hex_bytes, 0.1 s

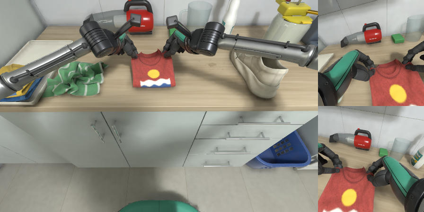R 28 340 506, -50 84 21, 9 -19 98, 0, tips 16 43 122, 23 55 125, 7 56 124, -10 43 56, -22 42 51. L -92 340 500, 39 88 28, 31 17 -93, 0, tips 16 -41 122, 23 -55 124, 6 -54 124, -10 -43 56, -22 -41 51. Base. Head 0 46. Camera 1294, 0 80 61, 100 0 0

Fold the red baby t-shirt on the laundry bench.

80C81C7C583E7FA818FFF80080080080080080080080080080080080080080080081A7EB7CE7BF80680DFFF800800800800800800800800800800800800800800800800800800800800
